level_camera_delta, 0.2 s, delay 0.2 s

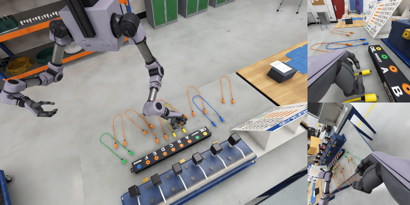R -676 619 500, 93 18 31, 10 70 -70, 24, tips 15 27 125, 22 66 126, 5 66 125, -13 67 122, -32 68 110. L 54 859 445, 22 85 -47, -84 -8 -54, 12, tips 15 -28 109, 23 -66 110, 5 -44 74, -11 -40 66, -27 -37 60. Base. Camera 893, -11 79 60, 99 13 0

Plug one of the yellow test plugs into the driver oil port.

R500500500500500500501t500500500i500500500m500500500r500500500l500500500 L523529492500496500501t500500500i499500500m500500500r500500500l500500500 B500500500
